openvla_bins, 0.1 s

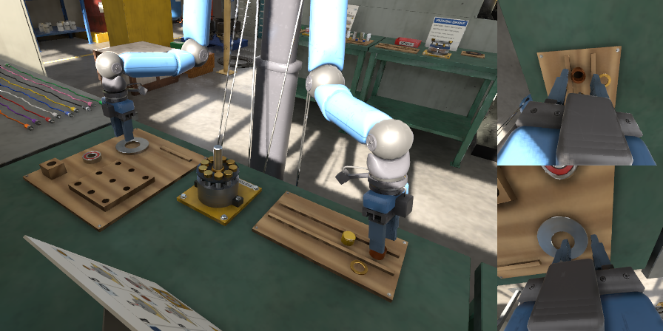R -410 -102 991, -5 83 55, -84 -34 43, 41. L 285 157 638, 12 92 38, -74 34 -58, 44. Base. Camera 516, 5 -83 -55

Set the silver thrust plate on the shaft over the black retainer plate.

128 130 129 128 128 128 111 128 128 128 128 128 128 122 128 128 128
